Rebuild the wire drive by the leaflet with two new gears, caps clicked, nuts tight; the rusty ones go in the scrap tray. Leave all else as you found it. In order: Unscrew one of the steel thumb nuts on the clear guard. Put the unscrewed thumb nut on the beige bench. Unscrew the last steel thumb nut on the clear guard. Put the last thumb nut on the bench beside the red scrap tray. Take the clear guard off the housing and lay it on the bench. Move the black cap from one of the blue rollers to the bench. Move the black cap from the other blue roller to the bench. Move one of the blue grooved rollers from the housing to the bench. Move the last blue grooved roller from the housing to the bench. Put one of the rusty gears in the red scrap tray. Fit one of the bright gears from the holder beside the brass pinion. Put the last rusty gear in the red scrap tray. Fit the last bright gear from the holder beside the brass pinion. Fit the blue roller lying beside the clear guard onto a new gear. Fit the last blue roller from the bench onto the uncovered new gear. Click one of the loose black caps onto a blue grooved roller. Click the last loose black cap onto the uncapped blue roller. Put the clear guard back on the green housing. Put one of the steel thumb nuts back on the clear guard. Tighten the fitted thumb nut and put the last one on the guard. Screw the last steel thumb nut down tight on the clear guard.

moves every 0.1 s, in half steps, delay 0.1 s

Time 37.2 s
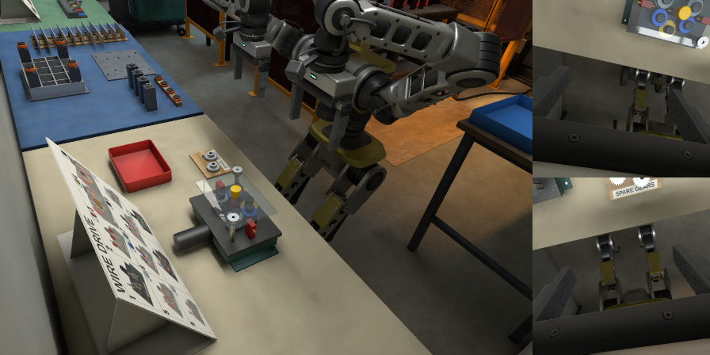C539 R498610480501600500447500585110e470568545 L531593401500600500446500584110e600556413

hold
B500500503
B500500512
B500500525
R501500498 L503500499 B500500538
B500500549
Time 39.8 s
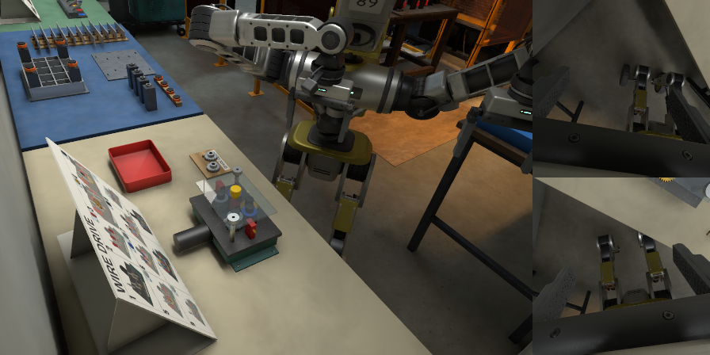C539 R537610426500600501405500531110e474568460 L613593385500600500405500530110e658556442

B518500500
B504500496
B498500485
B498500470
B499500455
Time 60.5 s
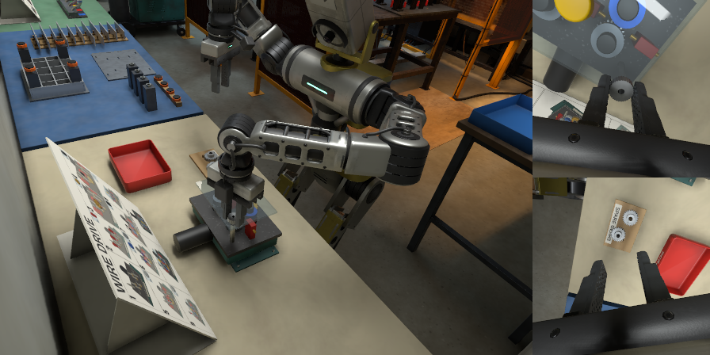C539 R480610474501600500455501411036e467554545 L496646391500600500579500439025e567590381

L499500502500394500500e501490503
L499500502500388500494
L499500502500388500500
L499500502500386500500e500484504
L499500502500386500500
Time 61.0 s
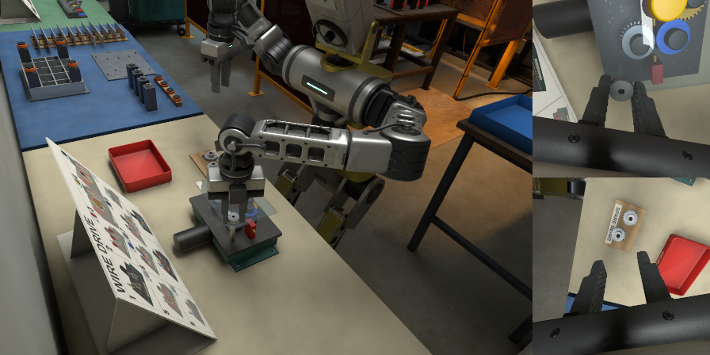C539 R480610474501600500455501411036e467554545 L496646391500600500596500529025e567588381

L499500502500386500500
L499500502500386500500e500488504
L499500502500386500500
L499500502500388500500
L499500502500388500500e497484505
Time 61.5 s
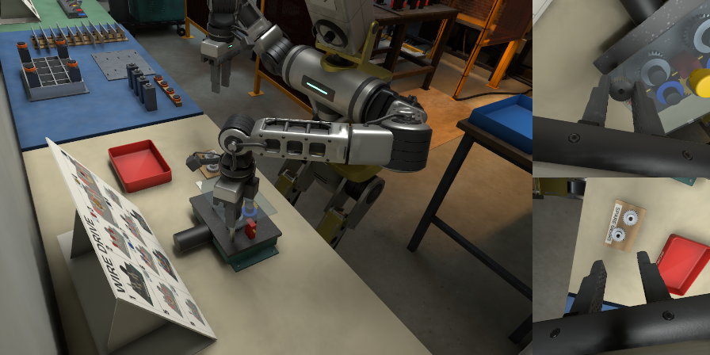C539 R480610474501600500455501411036e467554545 L496646391500600500522500598025e567584382

L499500502500386500500
L497500501498386499500
L498500499498386499500e496482510
L498500499500386500500
L500500500500386500500
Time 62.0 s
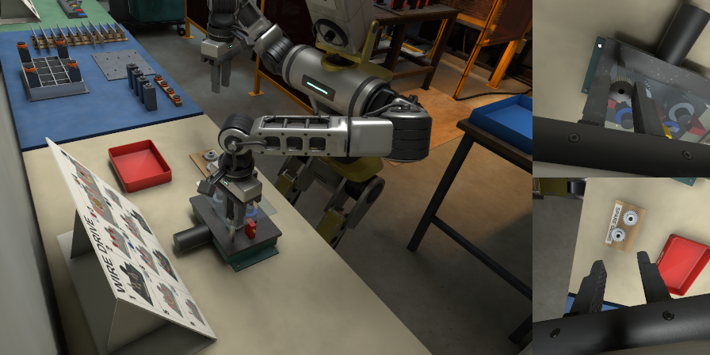C539 R480610475501600500455501411036e467554545 L496646391500600500427500568025e566580384

L500500500500388500500e496480510
L500500500500388500500
L500500500498386499500
L500500500498386499500e494480513
L500500500500394500500
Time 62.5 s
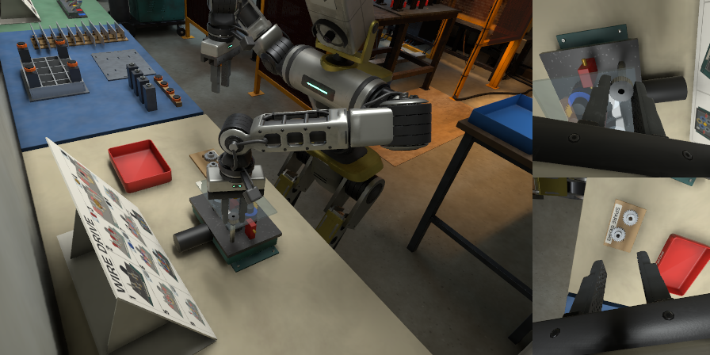C539 R480610474501600500455501411036e467554545 L496646391500600500404500471025e566576386

L500500500500432500500
hold
hold
hold
L500500500500546500510
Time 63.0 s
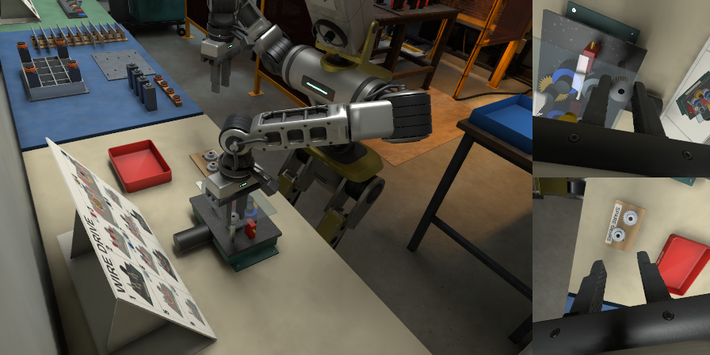C539 R480610474501600500455501411036e467554545 L496646391500600500424500435025e565573387

L500500500500592500507e503512492
L500500500500612500500
L500500500500614500500
L500502500500614500500e504518490
L500500500500614500500
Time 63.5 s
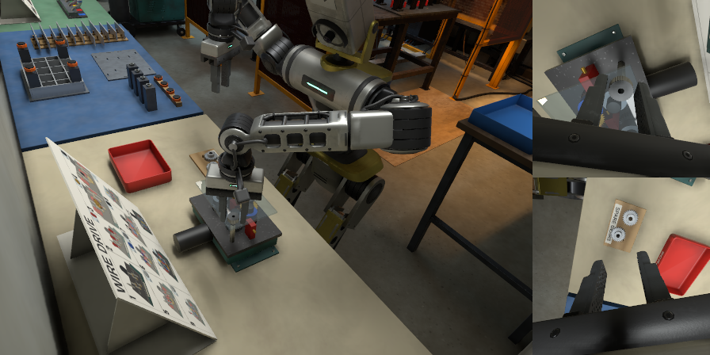C539 R480610474501600500455501411036e467554545 L496646391500600500401500515032e566577385

L500498500500614500500e502514494
L500500500500612500500
L498500499500612500500e502514494
L500502500501614498500
L500500500500614500500e500512496
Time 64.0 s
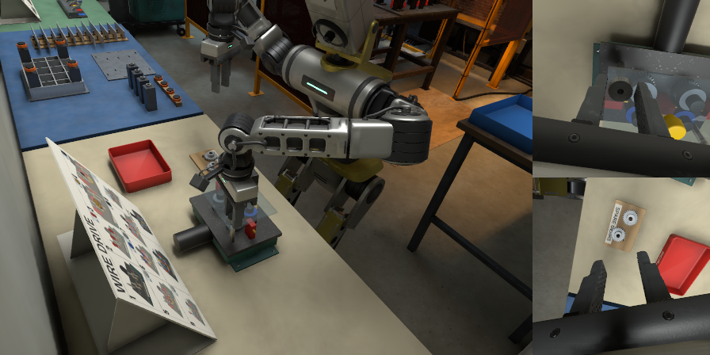C539 R480610474501600500455501411036e467554546 L496646391500600500463500593032e567581383

L500500500502612501500
L500500500500612500500
L500500500500614500500e498512496
L500500500500614500500
L500500500500614500500e499508497
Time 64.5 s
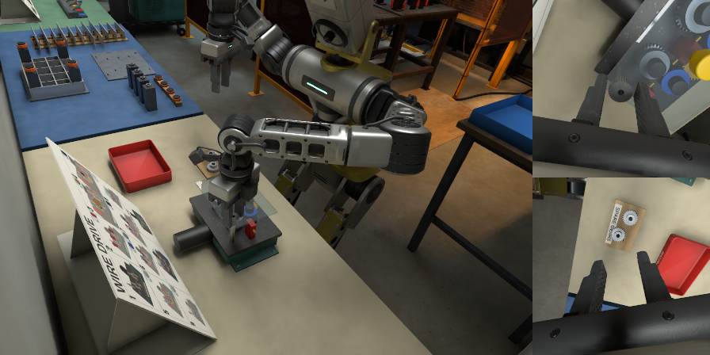C539 R480610474501600500455501411036e467554545 L496646391500600500562500578032e567585382

L500502500500614500500
L500500500500614500500
L500500500500612500500e501508498
L500500500502612501500
L500500500500614500500
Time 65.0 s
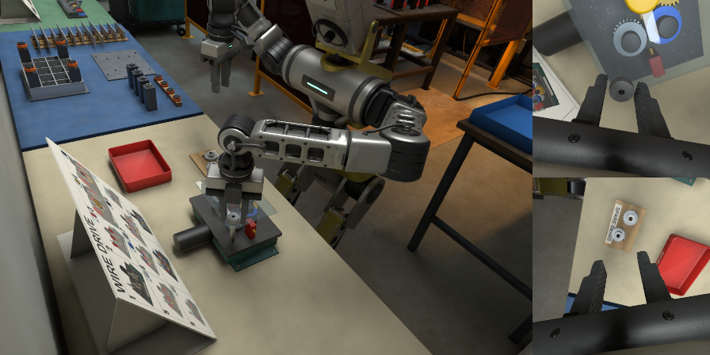C539 R480610474501600500455501411036e467554545 L496646391500600500599500485032e567588381

L500500500500598500488e501506498
L500500500500520500500
L500500500500436500500
L500500500500396500500e501488503
L499500502500388500494
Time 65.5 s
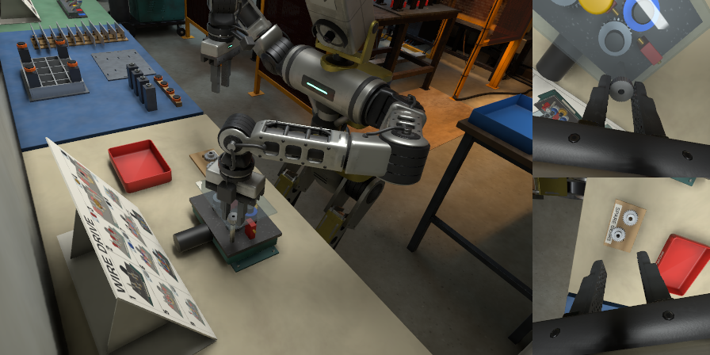C539 R480610474501600500455501411036e467554545 L496646391500600500595500468025e567589381

L499500502500386500500
L499500502500386500500e498488503
L500500500500386500500
L500500500500386500500
L500500500500386500500e497486505
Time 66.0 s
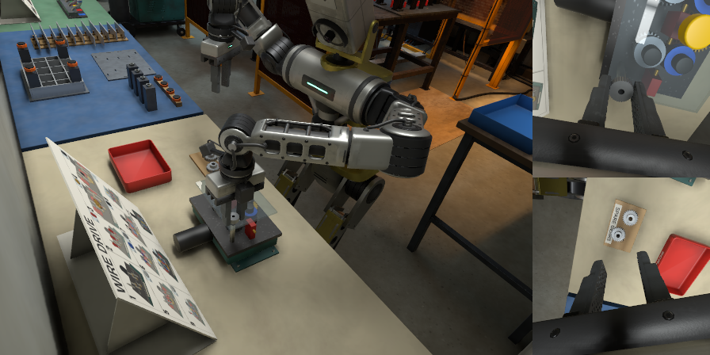C539 R480610474501600500455501411036e467554545 L496646391500600500575500566025e567586381

L499500502498386499500
L499500502498388499500
L499500502500388500500e498486506
L500500500500386500500
L500500500500386500500e498484506
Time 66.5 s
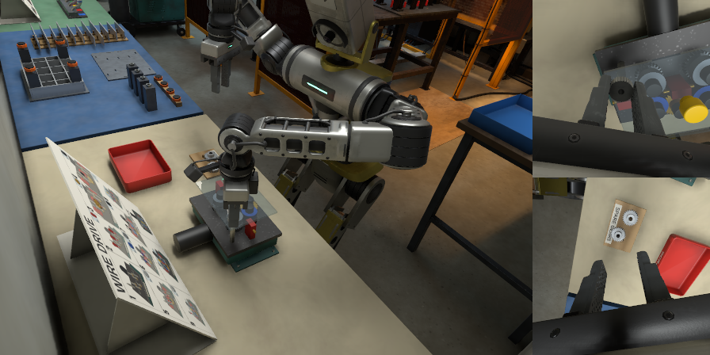C539 R480610474501600500455501411036e467554545 L496646391500600500481500598025e567583383

L500500500500386500500
L500500500500386500500e497482508
L500500500500386500500
L500500500500388500500
L500500500500388500500e496480510
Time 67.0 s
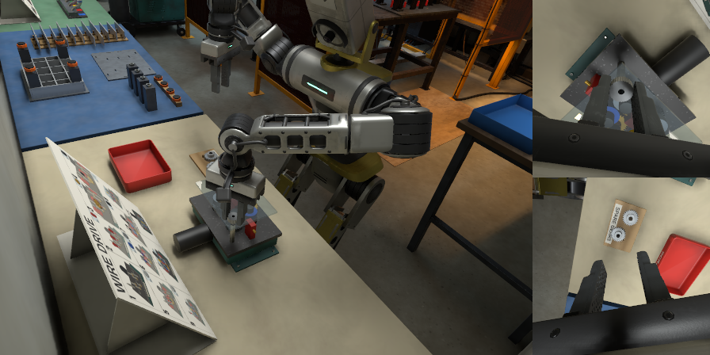C539 R480610475501600500455501411036e467554545 L496646391500600501405500532025e566579384

L500500500498386499500
L500500500498386499500
L500500500500394500500e495482511
L500500500500432500500
hold
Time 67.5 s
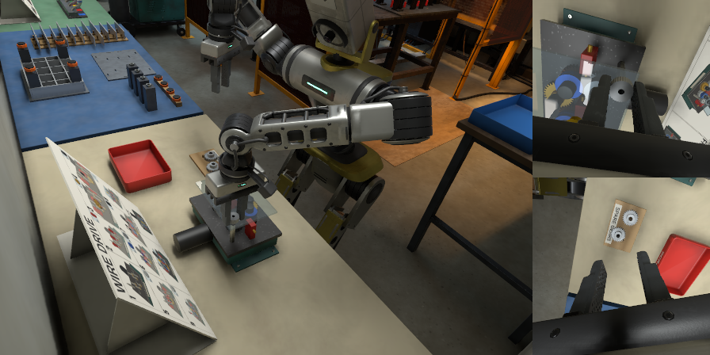C539 R480610474501600500455501411036e467554545 L496646391500600500421500439025e566574387

hold
hold
L500500500500546500510
L500500500500592500507
L500500500500612500500e501518491
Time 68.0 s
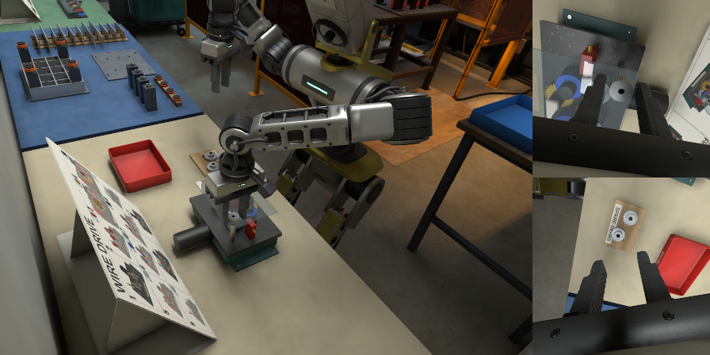C539 R480610474501600500455501411036e467554545 L496646391500600500411500454035e566574387

L500500500500614500500
L500500500500614500500
L500500500500614500500e500516493
L500500500500614500500
L500500500500612500500e499514494
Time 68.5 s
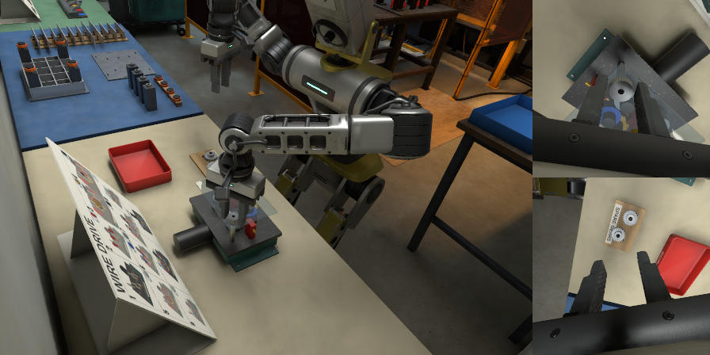C539 R480610474501600500455501411036e467554546 L496646391500600500416500554032e566579384

L500500500500612500500
L500500500500614500500e499514494
L500502500500614500500
L500500500500612500500e500512496
L500500500500612500500
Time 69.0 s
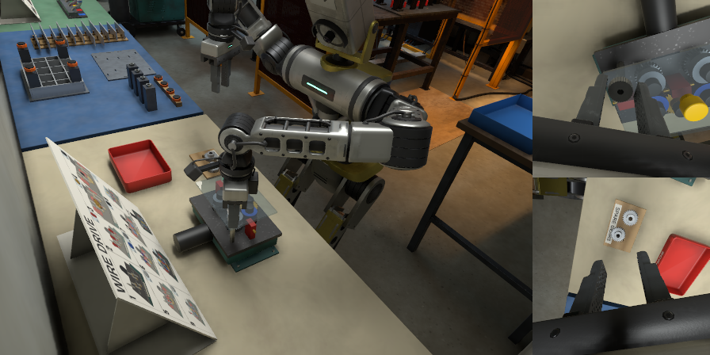C539 R480610474501600500455501411036e467554545 L496646391500600500505500600032e567583383

L500500500500614500500e499508497
L500500500500614500500
L498500499500614500500
L500500500500614500500e499510497
L500500500500612500500
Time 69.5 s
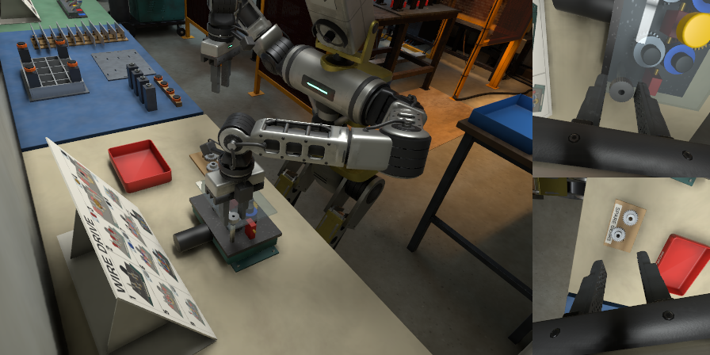C539 R480610474501600500455501411036e467554545 L495646391500600500589500546032e567587381

L500500500500612500500
L500502500500614500500e499510497
L500500500500614500500
L500498500500598500488
L500500500500520500500
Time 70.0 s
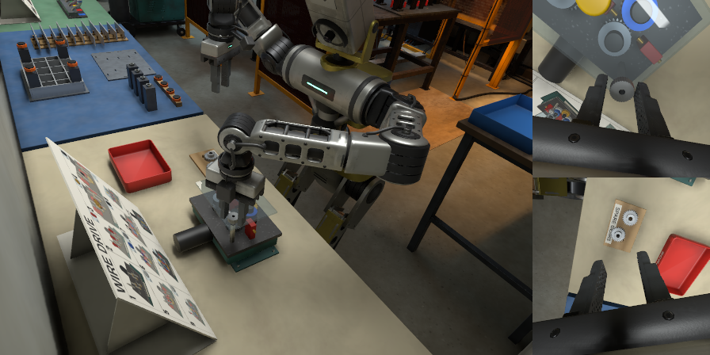C539 R480610474501600500455501411036e467554545 L496646391500600500585500447032e567589381

L498502499500436500500e501492503
L498502499500394500500
L498502499500386500494e501488503
L498502499500386500500
L500502500500386500500
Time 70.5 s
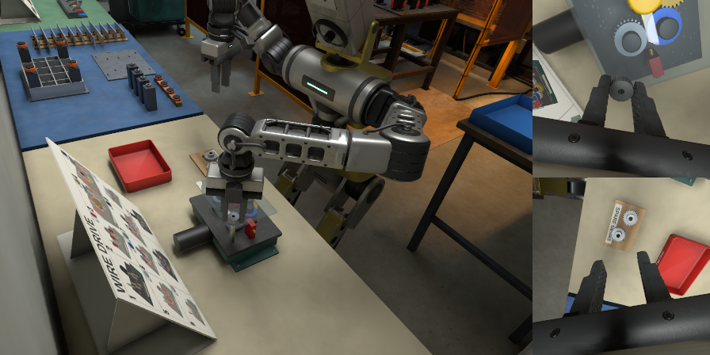C539 R480610474501600500455501411036e467554546 L496646391500600500600500509025e567588381

L500502500500386500500e500486504
L500502500500386500500
L500502500498386499500
L500502500498388499500e497486505
L500502500500388500500
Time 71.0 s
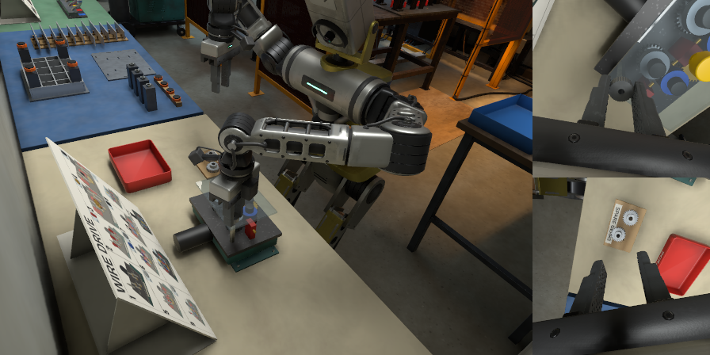C539 R480610474501600500455501411036e467554545 L496646391500600500542500591025e567585382

L500502500500386500500e498484506
L500502500500386500500
L500502500500386500500
L500502500500386500500e496484507
L500502500498388499500
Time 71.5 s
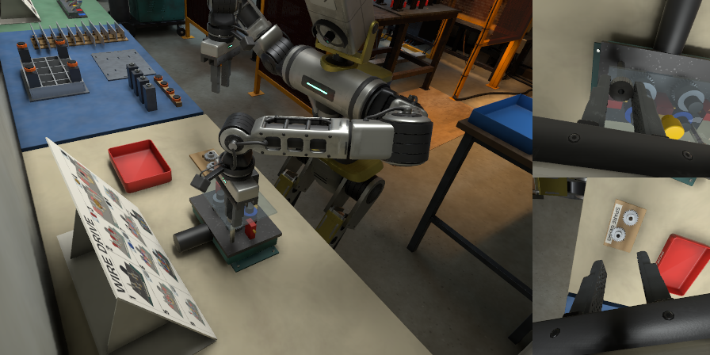C539 R480610475501600500455501411036e467554545 L496646391500600500442500582025e567582383

L500502500499388497500
L500502500500386500500e496482510
L499502502500386500500
L499502502500386500500
L499502502500386500500e496480510
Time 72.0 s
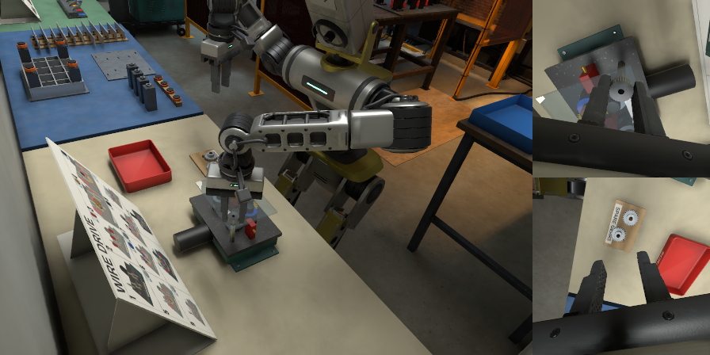C539 R480610475501600500455501411036e467554545 L496646391500600500400500491025e566577385

L499502502500394500500
L499502502500434500500
L499502502500476500500
hold
hold
